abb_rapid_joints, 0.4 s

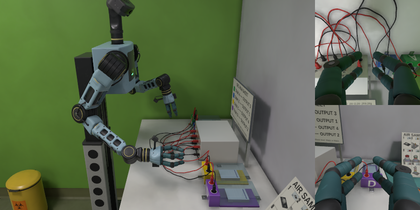R joints -41 -10 26 109 130 -37 -40, 361 -339 195, 100 1 -3, 2 -100 7, 20, tips 18 -18 131, 19 18 131, -19 18 131, -19 -19 131. L joints -7 29 -32 136 9 -101 -47, 332 154 194, 28 1 -96, 0 100 1, 20, tips 19 18 131, 19 -18 131, -19 -18 131, -19 18 131. Torso joints 857. Base. Camera 323 -1250 763, -6 94 -34, 100 5 -2
T_ROB_R: MoveAbsJ [-41.2,-10.4,26.4,108.6,130.1,-36.8,-40.1], vmax, fine, tool0;
T_ROB_R: g_MoveTo 20.3;
T_ROB_R: Set_thumb [18.4,-18.5,131.1];
T_ROB_R: Set_index [18.6,18.1,131.1];
T_ROB_R: Set_middle [-18.6,18.5,131.3];
T_ROB_R: Set_ring [-18.6,-18.5,130.9];
T_ROB_L: MoveAbsJ [-7.5,28.9,-32.1,136.2,9.2,-101.0,-47.3], vmax, fine, tool0;
T_ROB_L: g_MoveTo 20.2;
T_ROB_L: Set_thumb [18.5,18.1,130.9];
T_ROB_L: Set_index [18.6,-18.4,131.0];
T_ROB_L: Set_middle [-18.6,-18.3,130.9];
T_ROB_L: Set_ring [-18.6,17.9,131.2];
Set_torso [856.6];
Set_base [0.0,0.0,0.0];

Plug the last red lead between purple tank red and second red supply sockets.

Stop;
